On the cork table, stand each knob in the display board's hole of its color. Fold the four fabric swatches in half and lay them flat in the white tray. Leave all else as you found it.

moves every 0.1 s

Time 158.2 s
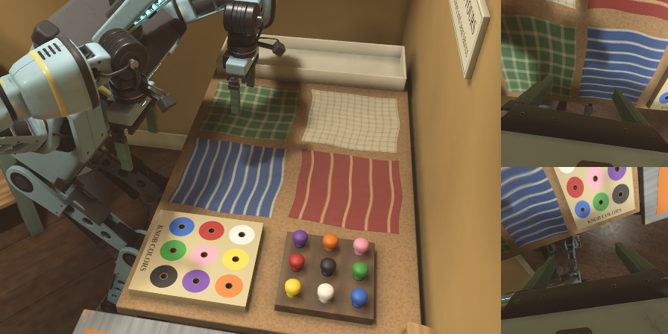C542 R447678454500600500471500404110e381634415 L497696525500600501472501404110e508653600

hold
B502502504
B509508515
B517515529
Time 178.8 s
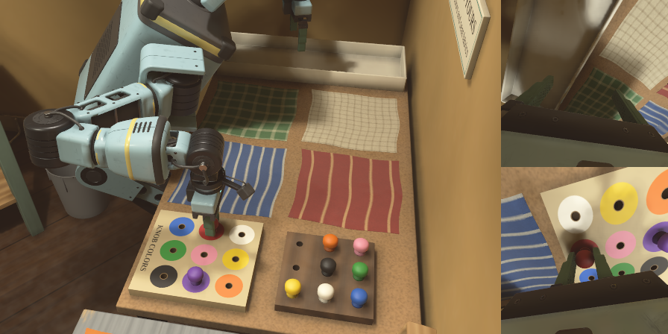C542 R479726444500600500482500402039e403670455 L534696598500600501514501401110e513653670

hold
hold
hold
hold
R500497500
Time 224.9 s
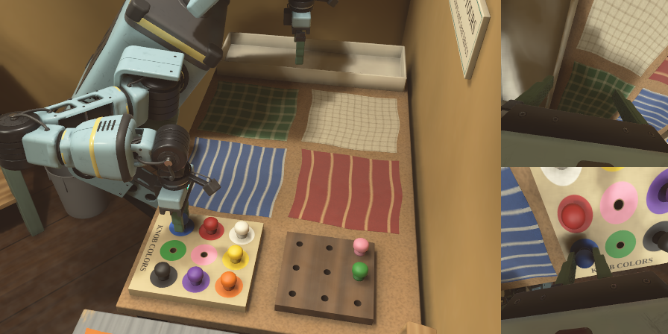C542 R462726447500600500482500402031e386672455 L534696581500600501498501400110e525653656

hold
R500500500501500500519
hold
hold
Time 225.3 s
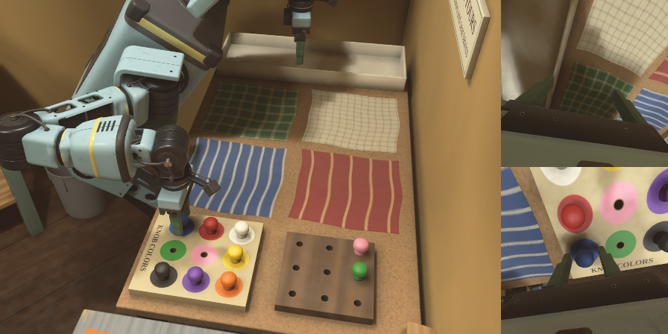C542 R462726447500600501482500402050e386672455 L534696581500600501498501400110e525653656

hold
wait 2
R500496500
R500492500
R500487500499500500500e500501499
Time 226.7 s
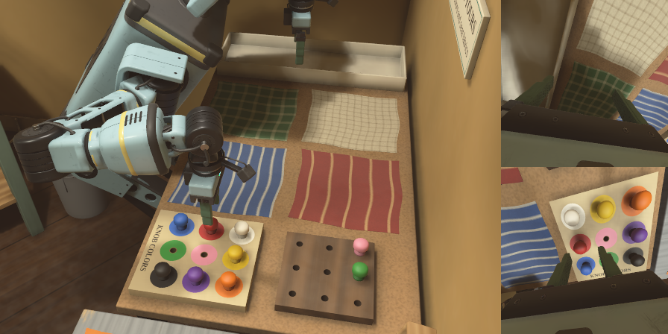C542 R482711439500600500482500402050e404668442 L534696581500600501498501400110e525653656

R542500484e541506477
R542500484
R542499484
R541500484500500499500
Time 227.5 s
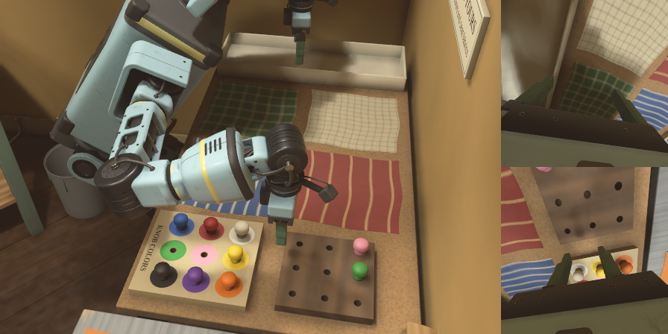C542 R519710425500600500482500402050e443678429 L534696581500600501498501400110e525653656

R542500484
R542499484
R542499484499500499500e549512508
R542499484
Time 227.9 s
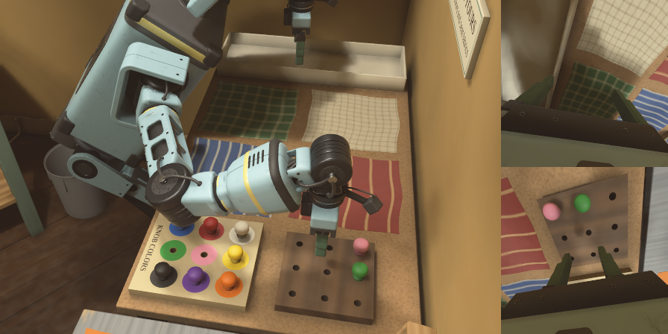C542 R538711418500600501482501402050e466686431 L534696581500600501498501400110e525653656

R541499483
R539505484
R536511486499500499500
R523520491
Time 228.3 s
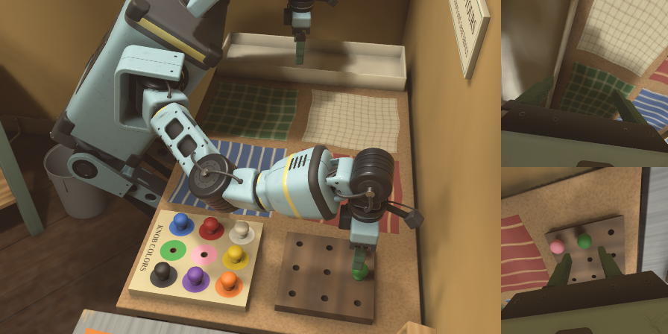C542 R554715413500600501482501402050e486686439 L534696581500600501498501400110e525653656

R510526495
R502525497
R500520499
R500514499
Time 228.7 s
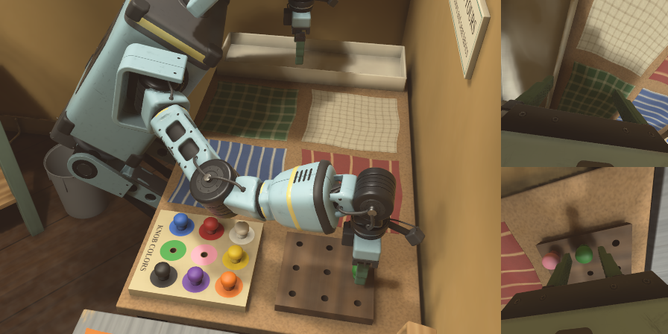C542 R555725412500600500482500402050e486690439 L534696581500600501498501400110e525653656

R501509499
R500505500
hold
hold
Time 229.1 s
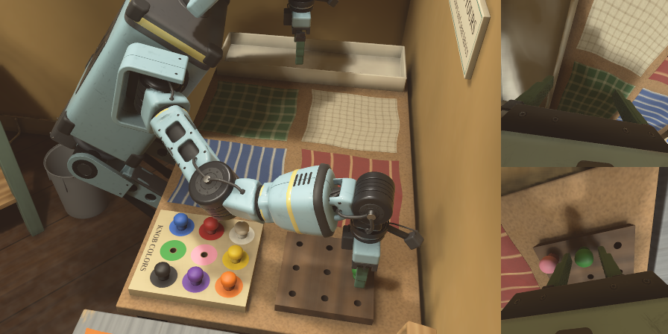C542 R555727412501600499482500402050e485691439 L534696581500600501498501400110e525653656

hold
R500500500500500500495
hold
R500500500500500500495
R500500499500500500495
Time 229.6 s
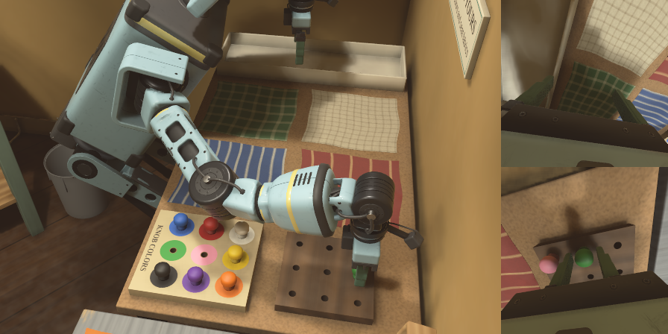C542 R555727412501600499482500402040e485691439 L534696581500600501498501400110e525653656

hold
R500500500500500500495
hold
R500500500500500500495
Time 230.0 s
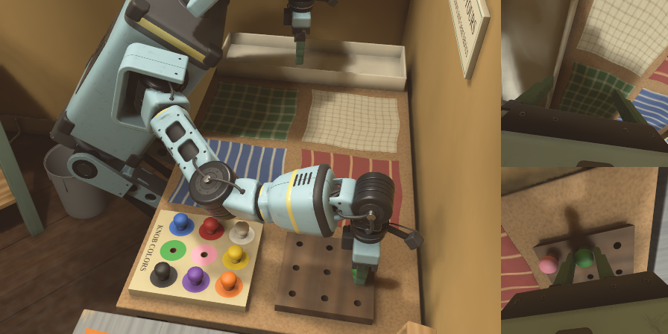C542 R555727412501600499482500402032e485691439 L534696581500600501498501400110e525653656

hold
R500500500500500500495
hold
R500500500500500500495
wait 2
R500496500
R500491500
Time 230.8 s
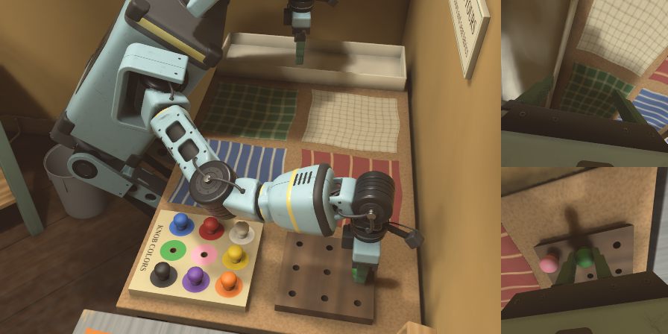C542 R555725412501600499482500402031e485691439 L534696581500600501498501400110e525653656

R500485500
R500480500
R499474500
R496470501e503484500
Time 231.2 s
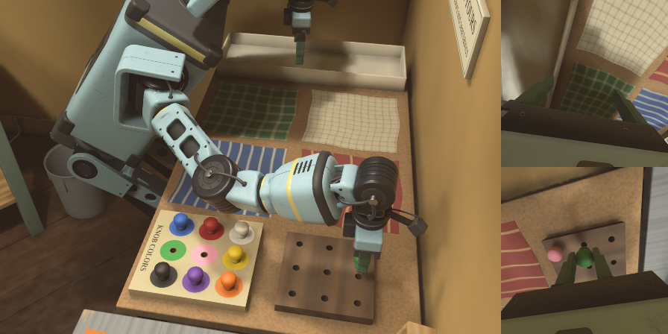C542 R555716412501600500482500402031e487688440 L534696581500600501498501400110e525653656

R484472504
R470476505e471491485
R460487506e457495481
R455497509
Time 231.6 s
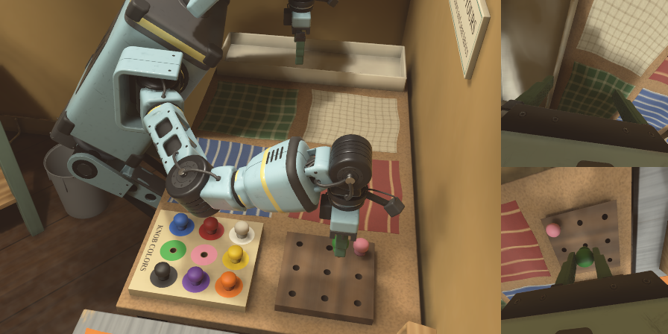C542 R541708414501600499482499402031e476683434 L534696581500600501498501400110e525653656

R453502510501500501500
R453500509
R452500509
R452500510
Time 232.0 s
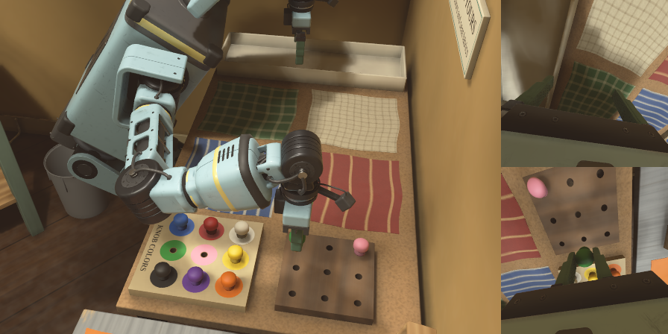C542 R523708418501600499482499402031e453682429 L534696581500600501498501400110e525653656

R452501510
R453501510
R453501509
R453501509501500501500e447477515
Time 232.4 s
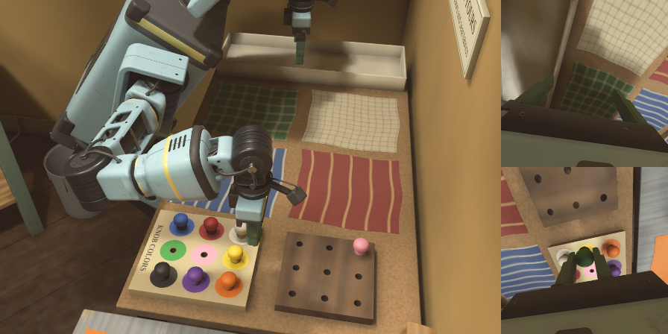C542 R500708422501600500482500402031e429675431 L534696581500600501498501400110e525653656

R453500510e450475519
R453500510500500501500e452481522
R454500509e454489524
R454500509e457496525
